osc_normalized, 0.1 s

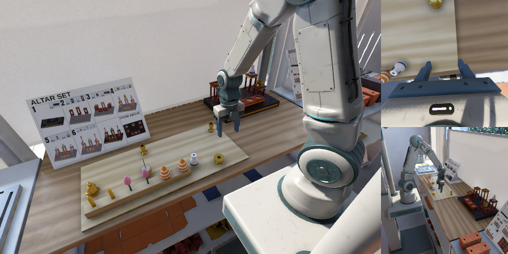R 401 48 103, -6 0 -100, -5 -100 1, 67. Base. Camera -99 413 587, 74 -30 -60, -41 -91 -6

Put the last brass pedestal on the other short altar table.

[-0.080, 0.115, -0.030, -0.004, 0.016, 0.009, -0.24, 0.000, 0.000, 0.000]
